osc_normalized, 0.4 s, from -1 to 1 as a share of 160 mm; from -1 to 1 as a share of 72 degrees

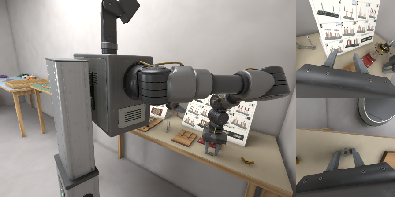R 482 -297 12, 0 0 -100, -54 84 0, 38. L 574 -23 161, 76 -42 -49, -48 -88 0, 50. Base. Camera -235 -571 488, 64 72 -27, 76 -65 5

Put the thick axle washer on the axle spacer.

[0.000, 0.000, 0.000, 0.000, 0.000, 0.000, 0.72, 0.000, 0.000, 0.000, 0.000, 0.000, 0.000, 0.09, 0.000, 0.000, 0.000]
